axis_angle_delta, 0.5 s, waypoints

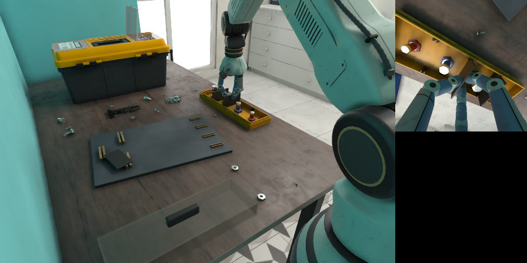R 326 -496 61, -1 -6 -100, 83 -56 2, 7, tips 0 -6 146, 12 8 147, -12 8 147. Base. Camera 91 358 453, 34 -78 -53, -92 -40 -1

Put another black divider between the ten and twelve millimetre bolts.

position: -0.1 -0.2 -0.9; rotation: 0.83 -0.55 0.01 2.7; gripper: 0.0; thumb: 0.0 0.8 -0.5; index: -0.3 -0.8 -0.3; middle: 0.4 -0.9 -0.3
